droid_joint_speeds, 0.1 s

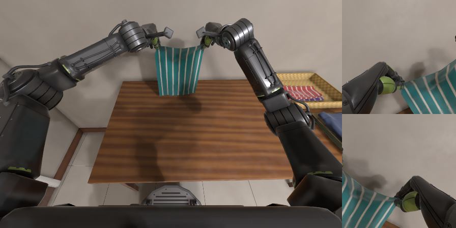R joints 66 26 -39 88 27 -64 38, 694 -145 1105, 52 17 -84, 85 2 53, 0, tips 13 38 125, 20 48 125, 3 47 125, -13 47 122, -28 49 109. L joints 88 27 -76 87 29 -60 72, 687 62 1104, 53 -19 -83, -85 -3 -53, 0, tips 15 -44 125, 23 -53 126, 4 -49 126, -12 -47 122, -28 -49 109. Torso joints 394. Base. Head 0 52. Camera 100 -1 1356, 61 0 -79, 0 -100 0

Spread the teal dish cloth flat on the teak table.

[0.00, 0.00, 0.00, 0.00, 0.00, 0.00, 0.00, 1.00, 0.000, 0.000, 0.000, 0.000, 0.000, 0.000, 0.000, 0.000, 0.000, 0.000, 0.000, 0.000, 0.000, 0.000, 0.000, 0.03, -0.01, -0.01, -0.01, 0.03, -0.02, -0.07, 1.00, 0.000, 0.000, 0.000, 0.000, 0.000, 0.000, 0.000, 0.000, 0.000, 0.000, 0.000, 0.000, 0.000, 0.000, 0.000, 0.000, 0.000, 0.000, 0.00, 0.00, 0.00]
